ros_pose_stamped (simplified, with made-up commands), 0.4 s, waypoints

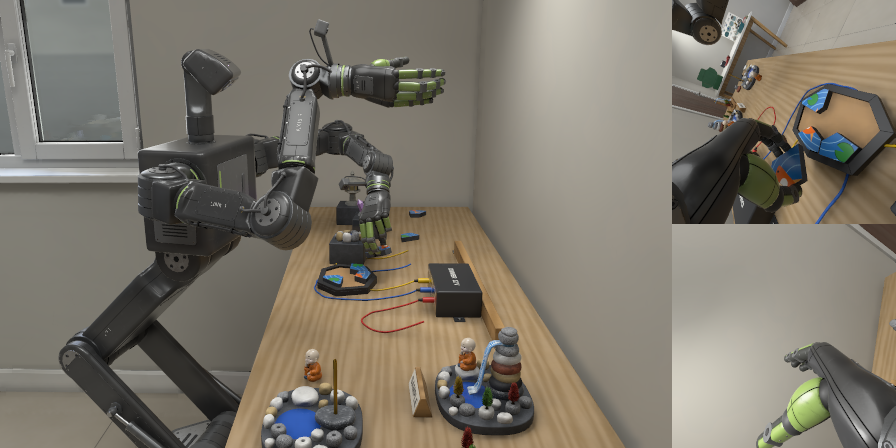R 558 -93 535, 72 67 15, 69 -69 -23, 96, tips 15 -12 123, 21 106 124, 4 106 125, -13 107 122, -28 104 102. L 426 140 87, 29 -5 -95, 14 99 -1, 44, tips 15 -16 125, 24 -75 125, 7 -75 125, -10 -42 58, -22 -41 52. Base. Camera 753 -1347 579, -27 92 -27, 96 28 -1
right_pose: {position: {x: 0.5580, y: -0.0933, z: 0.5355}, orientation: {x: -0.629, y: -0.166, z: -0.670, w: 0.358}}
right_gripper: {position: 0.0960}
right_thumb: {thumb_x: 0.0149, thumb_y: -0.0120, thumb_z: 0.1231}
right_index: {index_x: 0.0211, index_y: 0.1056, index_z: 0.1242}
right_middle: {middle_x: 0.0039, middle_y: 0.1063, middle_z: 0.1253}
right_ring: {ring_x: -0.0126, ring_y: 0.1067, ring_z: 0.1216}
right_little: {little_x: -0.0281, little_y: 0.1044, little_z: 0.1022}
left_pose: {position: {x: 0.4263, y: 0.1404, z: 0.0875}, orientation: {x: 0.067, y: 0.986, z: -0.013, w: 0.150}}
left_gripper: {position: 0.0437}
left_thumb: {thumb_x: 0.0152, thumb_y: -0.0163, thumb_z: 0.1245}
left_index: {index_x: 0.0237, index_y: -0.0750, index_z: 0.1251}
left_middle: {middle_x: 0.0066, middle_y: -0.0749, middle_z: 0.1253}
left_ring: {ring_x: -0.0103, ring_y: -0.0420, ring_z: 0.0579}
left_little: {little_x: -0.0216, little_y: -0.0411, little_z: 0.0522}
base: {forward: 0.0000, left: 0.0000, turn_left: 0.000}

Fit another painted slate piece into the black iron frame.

right_pose: {position: {x: 0.5580, y: -0.0935, z: 0.5354}, orientation: {x: -0.629, y: -0.166, z: -0.670, w: 0.359}}
left_pose: {position: {x: 0.3856, y: 0.0706, z: 0.0829}, orientation: {x: -0.178, y: 0.979, z: -0.057, w: 0.085}}
left_gripper: {position: 0.0287}
left_thumb: {thumb_x: 0.0154, thumb_y: -0.0245, thumb_z: 0.1236}
left_index: {index_x: 0.0235, index_y: -0.0721, index_z: 0.1246}
left_middle: {middle_x: 0.0065, middle_y: -0.0702, middle_z: 0.1242}
left_ring: {ring_x: -0.0105, ring_y: -0.0422, ring_z: 0.0578}
left_little: {little_x: -0.0212, little_y: -0.0412, little_z: 0.0520}
base: {forward: -0.0001, left: -0.0001, turn_left: 0.000}
